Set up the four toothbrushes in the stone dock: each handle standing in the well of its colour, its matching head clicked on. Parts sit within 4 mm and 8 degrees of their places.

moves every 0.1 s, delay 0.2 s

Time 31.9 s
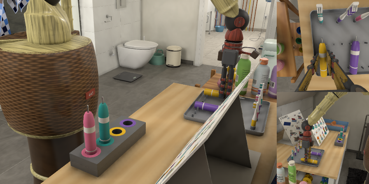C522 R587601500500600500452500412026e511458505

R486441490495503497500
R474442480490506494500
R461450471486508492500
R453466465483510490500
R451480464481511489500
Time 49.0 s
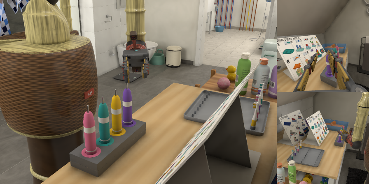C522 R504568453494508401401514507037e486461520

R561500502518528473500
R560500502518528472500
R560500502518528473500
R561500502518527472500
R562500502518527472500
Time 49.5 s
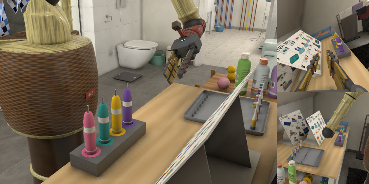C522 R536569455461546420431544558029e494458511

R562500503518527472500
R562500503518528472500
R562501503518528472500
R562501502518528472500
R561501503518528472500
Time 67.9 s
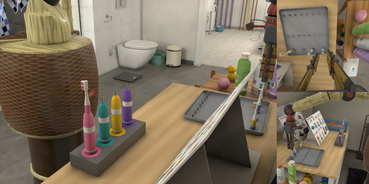C522 R615580485500600500548500588028e515477499

R498532500
R497535500
R498532500
R498527500
R498516500
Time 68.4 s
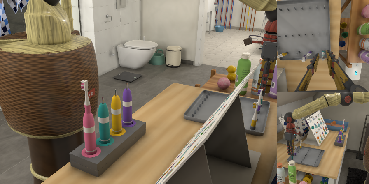C522 R615595485499600500548500588028e517486498

R498506500500500499472
hold
Re502519500
hold
R498499499
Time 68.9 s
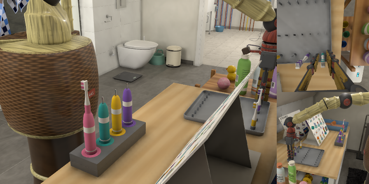C522 R615601485500600500548500588028e518491498

hold
hold
hold
hold
hold
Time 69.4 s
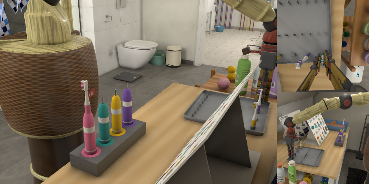C522 R615602485500600500548500588012e518492498

R498497500
R498494500
R498487500
R498472500
R499456500
R498444499
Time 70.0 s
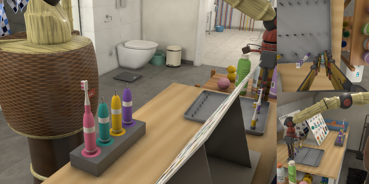C522 R615599485500600500548500588012e517488498

R496440498
R491439495
R483439491
R469442483
R457446477
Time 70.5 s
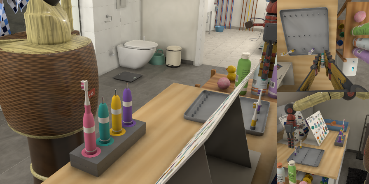C522 R614575484501600500548499588012e513473498

R447458471500501501500
R440471467
R436486465
R436494464
R436498464500501502500
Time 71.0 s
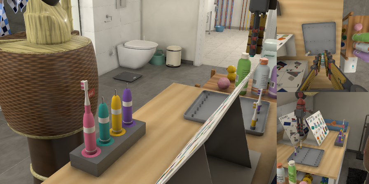C522 R589552471502600500549499587012e490443493

R435499464
R435499464
R434498464
R435498464
R435499464500501501500
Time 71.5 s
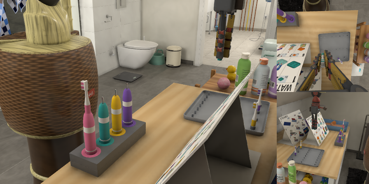C522 R561551456501600500549499587012e473433489

R435499465
R435499464
R435499464
R435499464
R435499465500501501500
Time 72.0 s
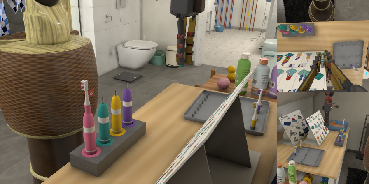C522 R529551438501600501550499586012e455425486

R436499465
R436499465
R438499466
R445499471
R455500477
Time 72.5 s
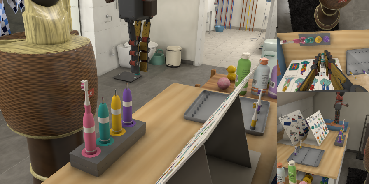C522 R494551419501600501551498586012e438421483

R470501485
R483503492
R493508497
R498512500
R499509501
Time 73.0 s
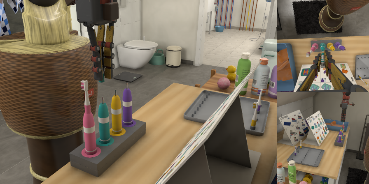C522 R477553410500600501551499586012e434421480

R499503501
hold
R499499502500501500500
hold
Re496512507
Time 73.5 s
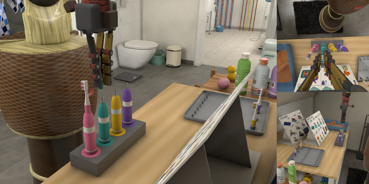C522 R477556410500600501551500586012e435422479

Re496512508
hold
Re498506504
Re498506503
Re498506503
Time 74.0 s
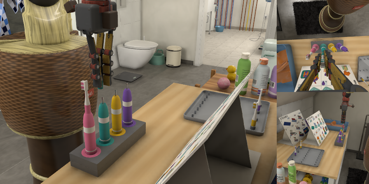C522 R477556410500600501552500586012e434423480

R500498502
R501498502
hold
hold
hold
R499499501
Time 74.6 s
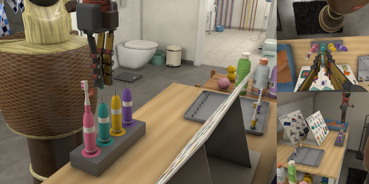C522 R478556410500600501552500586012e434423480

Re498507504
hold
hold
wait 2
R500501503499500500500
R501504504498500500500
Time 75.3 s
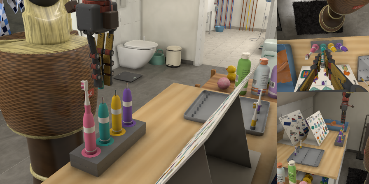C522 R478556410500600501552500586012e434424481

R500510504
R500515502
R499519501
R499519501
R499517501
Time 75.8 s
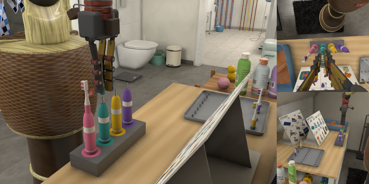C522 R478562411500600499552501586011e436426479

R499515502
R499511502
hold
hold
hold
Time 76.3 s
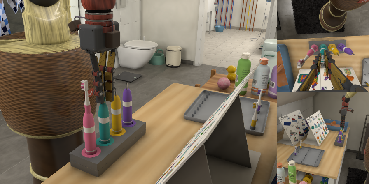C522 R478567411500600499552501586011e437428476

R498502502
R498499502
R498494502
R499490502
R499490501
hold
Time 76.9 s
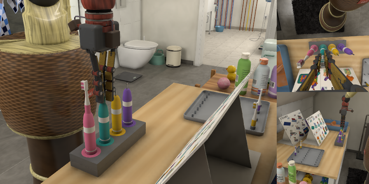C522 R478567411500600499552501586011e437428477

hold
hold
R500501501
R499503501
R499504502
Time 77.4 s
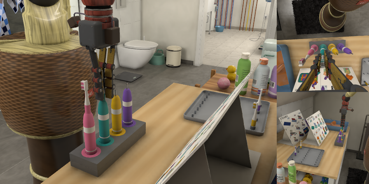C522 R478565411500600499552501586011e436427478

R499503501500500499517
hold
hold
hold
hold
